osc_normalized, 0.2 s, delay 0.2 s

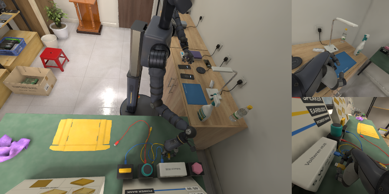R 299 -637 34, 13 -44 -89, -96 -28 0, 4, tips 19 32 107, 19 59 108, 6 45 62, -10 44 55, -22 42 50. L 327 179 160, -9 -76 -64, -99 11 0, 13, tips 18 -27 106, 17 -67 107, 6 -44 74, -10 -40 66, -21 -39 60. Base. Camera 86 -864 917, -3 59 -81, 96 23 13

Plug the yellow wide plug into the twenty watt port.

[0.017, -0.029, -0.002, 0.000, 0.000, 0.000, 1.00, 0.000, 0.000, 0.000, 0.000, 0.000, 0.000, 0.000, 0.000, 0.000, 0.000, 0.000, 0.000, 0.000, 0.000, 0.000, 0.000, 0.000, 0.000, 0.000, 0.000, 0.000, 0.73, 0.000, 0.000, 0.000, 0.000, 0.000, 0.000, 0.000, 0.000, 0.000, 0.000, 0.000, 0.000, 0.000, 0.000, 0.000, 0.000, 0.000, 0.000]
